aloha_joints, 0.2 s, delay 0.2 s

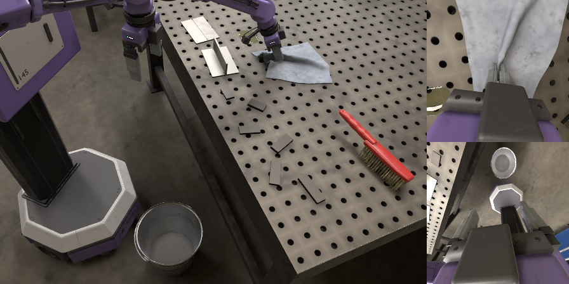R joints 141 1 64 85 116 94 -143, 419 67 1075, 0 0 -100, 0 -100 0, 94. L joints 101 13 -38 47 63 -45 -14, 674 557 820, 40 18 -90, 41 -91 0, 8. Torso joints 693. Camera 814 -528 1683, -19 57 -80, 92 38 5
[1.766, 0.231, -0.656, 0.816, 1.102, -0.779, -0.241, 0.08, 2.460, 0.026, 1.109, 1.487, 2.026, 1.641, -2.498, 1.00, 0.693]

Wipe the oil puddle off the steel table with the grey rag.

[1.867, 0.361, -0.649, 0.949, 1.076, -0.850, -0.395, 0.07, 2.459, 0.024, 1.108, 1.485, 2.025, 1.642, -2.499, 1.00, 0.693]
